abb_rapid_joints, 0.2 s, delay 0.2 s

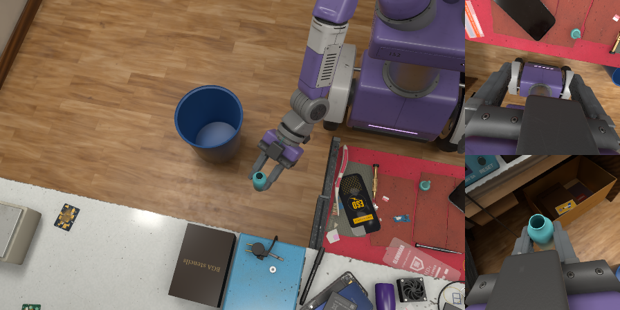R joints 9 38 -14 103 27 -26 -30, 609 -405 744, 73 -37 -57, -45 -89 1, 34. L joints -28 32 -11 86 -14 69 24, 480 66 868, 0 0 -100, 0 -100 0, 94. Torso joints 19. Camera 903 -308 1762, -31 -17 -93, -24 97 -9
T_ROB_R: MoveAbsJ [8.7,38.4,-14.4,102.7,27.0,-25.6,-29.6], vmax, fine, tool0;
T_ROB_R: g_MoveTo 34.1;
T_ROB_L: MoveAbsJ [-27.8,32.3,-10.7,86.1,-14.2,69.1,24.3], vmax, fine, tool0;
T_ROB_L: g_MoveTo 94.0;
Set_torso [18.8];

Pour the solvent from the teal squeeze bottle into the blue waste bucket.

T_ROB_R: MoveAbsJ [16.2,43.9,-15.8,102.1,24.4,-30.3,-25.3], vmax, fine, tool0;
T_ROB_R: g_MoveTo 32.3;
